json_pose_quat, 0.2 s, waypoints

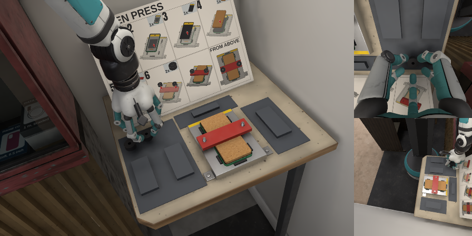R 432 316 49, 0 -1 -100, -59 81 0, 43, tips 0 -30 147, 28 -9 146, 17 24 146, -17 24 147, -28 -9 146. Camera 423 -204 575, 13 69 -71, 92 -35 -17
{"arm": {"position": [0.432, 0.316, 0.049], "rotation": [0.002, 0.311, -0.950, 0.002], "gripper": 0.043, "thumb": [0.000, -0.030, 0.147], "index": [0.028, -0.009, 0.146], "middle": [0.017, 0.024, 0.146], "ring": [-0.017, 0.024, 0.147], "little": [-0.028, -0.009, 0.146]}}

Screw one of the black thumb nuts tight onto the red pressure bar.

{"arm": {"position": [0.431, 0.319, 0.034], "rotation": [0.002, 0.310, -0.951, 0.002], "gripper": 0.044, "ring": [-0.018, 0.024, 0.147]}}
